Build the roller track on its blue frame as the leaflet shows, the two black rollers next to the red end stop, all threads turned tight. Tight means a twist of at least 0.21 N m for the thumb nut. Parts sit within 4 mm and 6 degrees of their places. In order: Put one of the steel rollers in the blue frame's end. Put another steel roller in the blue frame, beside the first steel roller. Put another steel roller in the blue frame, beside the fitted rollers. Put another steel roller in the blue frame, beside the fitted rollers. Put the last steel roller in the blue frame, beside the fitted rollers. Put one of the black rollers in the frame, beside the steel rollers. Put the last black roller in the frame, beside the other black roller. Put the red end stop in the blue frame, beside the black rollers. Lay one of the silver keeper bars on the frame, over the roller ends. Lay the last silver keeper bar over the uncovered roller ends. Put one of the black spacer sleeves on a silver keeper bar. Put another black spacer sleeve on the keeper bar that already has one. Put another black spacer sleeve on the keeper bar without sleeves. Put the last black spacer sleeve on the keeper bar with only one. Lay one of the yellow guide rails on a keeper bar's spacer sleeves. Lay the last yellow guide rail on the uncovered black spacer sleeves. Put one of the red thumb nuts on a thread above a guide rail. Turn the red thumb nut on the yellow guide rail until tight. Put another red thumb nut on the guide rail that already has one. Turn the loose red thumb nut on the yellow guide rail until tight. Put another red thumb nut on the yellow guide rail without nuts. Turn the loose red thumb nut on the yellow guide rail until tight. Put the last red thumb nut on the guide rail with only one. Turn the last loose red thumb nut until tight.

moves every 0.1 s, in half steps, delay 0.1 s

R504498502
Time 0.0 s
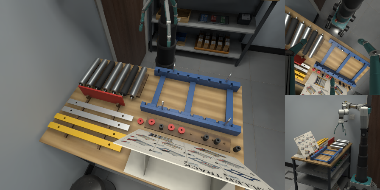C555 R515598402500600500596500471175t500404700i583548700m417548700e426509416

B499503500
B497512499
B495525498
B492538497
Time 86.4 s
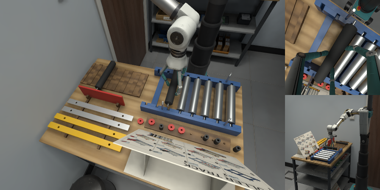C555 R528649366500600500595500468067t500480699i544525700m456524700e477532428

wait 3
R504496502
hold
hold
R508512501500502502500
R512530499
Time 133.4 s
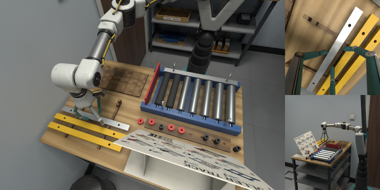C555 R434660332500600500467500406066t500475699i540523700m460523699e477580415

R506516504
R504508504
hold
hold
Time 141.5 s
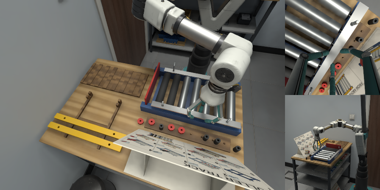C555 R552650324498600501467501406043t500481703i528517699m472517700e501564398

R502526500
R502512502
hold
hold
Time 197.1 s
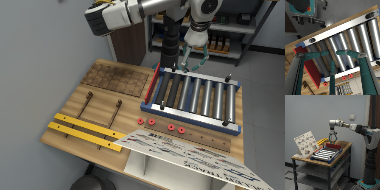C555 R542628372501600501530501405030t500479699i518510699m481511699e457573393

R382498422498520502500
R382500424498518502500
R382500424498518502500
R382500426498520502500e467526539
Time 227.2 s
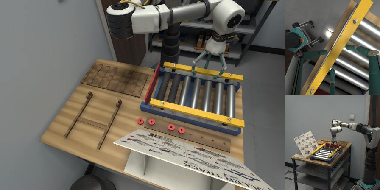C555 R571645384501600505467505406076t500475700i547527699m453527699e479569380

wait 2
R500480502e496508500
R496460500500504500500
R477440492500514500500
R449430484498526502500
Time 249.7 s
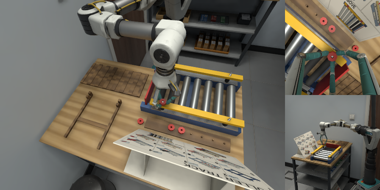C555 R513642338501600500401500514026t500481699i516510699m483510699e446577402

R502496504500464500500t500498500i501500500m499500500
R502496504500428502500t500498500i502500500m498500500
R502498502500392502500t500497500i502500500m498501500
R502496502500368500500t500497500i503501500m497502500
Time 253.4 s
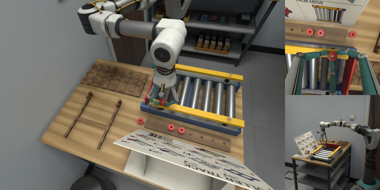C555 R513641338500600500427500568029t500479699i518511700m482510700e446577402

R502496502500560500500t500502500i496498499m504498499
R500498504500600500500t500506498i489494496m510493496
R500498504498628500500t500511495i482490493m516488493
R500498502498640500500t500509496i486494495m511490495
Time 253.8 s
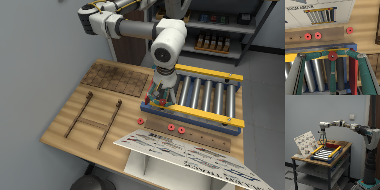C555 R513641338500600500450500586027t500480700i518510700m484511700e446577402

R500496502500644500500t500509497i488495496
R500496502500644500500
R500496502500644500500i487494496m512490496
R500496502500644500500t500508498i488494496m511490496
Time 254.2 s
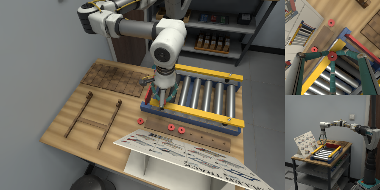C555 R513641338500600500531500595025t500481698i516510699m484510699e446576402

R500496502500644500500t500509498
R500496502500644500500t500508498e503512494
R500496502500644500500t500509498i487493496m512489495
R500496502500644500500t500510497i486492495m514488494
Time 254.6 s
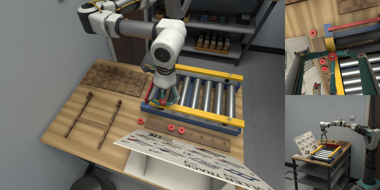C555 R513641338500600500592500539025t500481699i516510699m484510699e446576402

R500496504500644500500t500512496i484491494m515487493
R500496504500644500500t500513496i483491494m516487493
R500496504500644500500
R500496504500644500500t500510497i486493495m513488495
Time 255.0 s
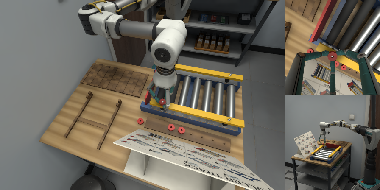C555 R513641338500600500590500457025t500481699i516510699m484510699e446577402

R500496504500644500500t500509498i488494496m511489496
R500496504500644500500t500510497i486492495m513488494
R500496504500644500500t500512497i484491495m515486494
R500496504500644500500t500512496i483491494m516486493
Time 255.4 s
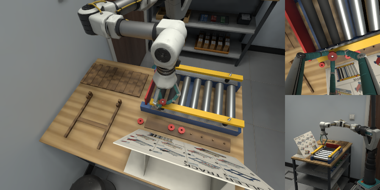C555 R513641338500600500526500404025t500481699i516510699m484510699e446577402

R502496504500644500500
R502496504500642500500
R502496504500642500500
R502496504500644500500t500511497i485492495m514487494
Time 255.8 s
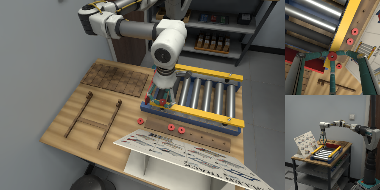C555 R513641338500600500445500417025t500481699i516510699m484510699e447577402

R502496504498644500500t500508498i489494497m510489496
R502496504498636500500
R502496504498596500500t500510497i487493496m512488495
R502496504500552500500t500509498i489494496m510489496
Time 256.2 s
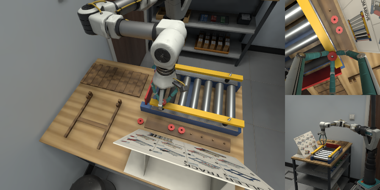C555 R513641338500600500401500486025t500480699i516510699m484509699e446577402

Rt500509497i488493495m511489495
Rt500511497i486492495m513488495
Rt500512496i484492494m515487493
Rt500510497i488493496m512490495
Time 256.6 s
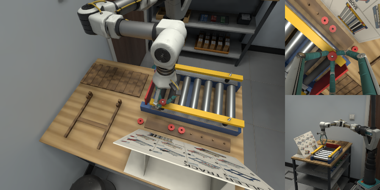C555 R513641338500600500400500509025t500481699i516510699m484509699e446577402

Rt500503499i496498499m504496499
R502496502500496500500t500499500i501500500m499500500
R502496502500484500500t500498500i501500500m499500500
R502496502500464498500t500498500i501501500m498501500
R500498504500424498500t500498500i502501500m498501500
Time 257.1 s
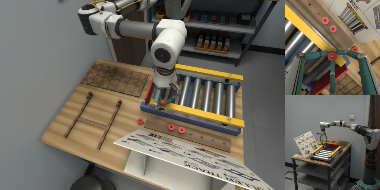C555 R513641338500600500400500506029t500479699i518511700m482510700e447577402

R500498504500388500500t500498500i503501500m497501500
R500498504500362500500
R502496502498352500500t500499501m498501500
R500496502500350500500t500499501i501500500
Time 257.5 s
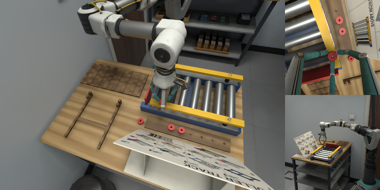C555 R513641338500600500412500452035t500477699i521512700m479512700e446577402

R500496502500350500500t500499500
R500498504500350500500t500499500i501500500
R500498502500350500500
R500496504500350500500
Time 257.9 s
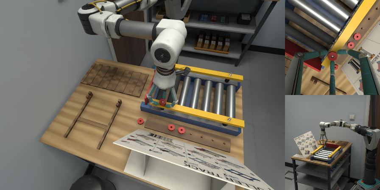C555 R513641338500600500483500402037t500475699i521513700m478512700e447577402

R500496502500350500500
R502496502500350500500
R502498502500350500500
R500496504500350500500
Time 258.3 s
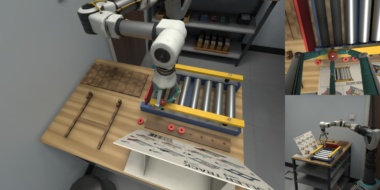C555 R513641338500600500566500425037t500475700i522513700m478512700e446577402

R500498504500350500500
R500496504500350500500
R500496504500350500500
R500496502500350500500
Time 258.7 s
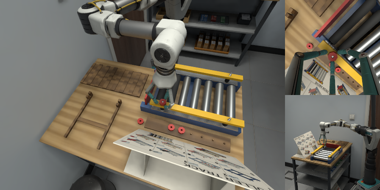C555 R513641338500600500600500504037t500475700i522513700m478512700e446576402

R500498502500350500500
R502498502500350500500
R502498504498350500500
R502496504498350500500
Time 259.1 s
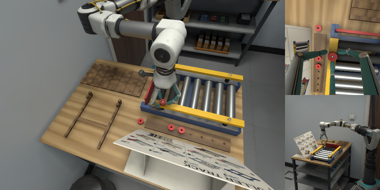C555 R512641338500600500560500580037t500475700i522513700m478512700e446576402

R500496504500350500500
R500496502500350500500
R500498502500358500500
R500496502500398500500
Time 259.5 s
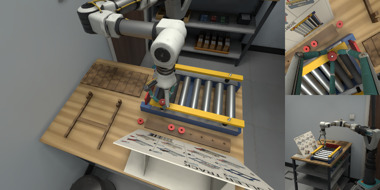C555 R513641338500600500475500597037t500475700i522513700m478512700e446576402

R500496504500446500500
hold
hold
hold
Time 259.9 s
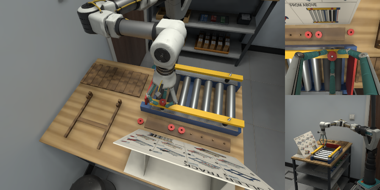C555 R513641338500600500435500576037t500475700i522513700m478512700e446576402

Rt500503500i497498500m503499500
R500496504500502500500t500506500i495497500m505497500
R500496504500508500500
R500496504500522500500t500506500i495497500m505497500
R500498502498560500500t500500499i495497500m501499500
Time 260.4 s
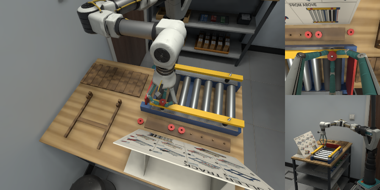C555 R512641338500600500436500577029t500479700i518510700m482510700e446576402

R500498502498600500500t500503499i498499499m503498499
R500498502500630500500t500508497i492496496m509494496
R502498502500640500500t500514496i486493494m515489494e503514494
R502498502500644500500t500516495i483491493m518486492
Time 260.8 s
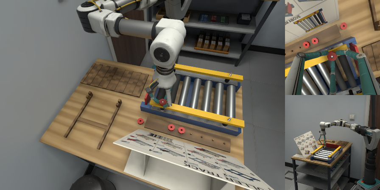C555 R512641338500600500480500598027t500479700i516509699m483511700e446575402

R500496502500644500500i483491494
R500496502500644500500
R500496502500644500500m516485493
R500496502500644500500
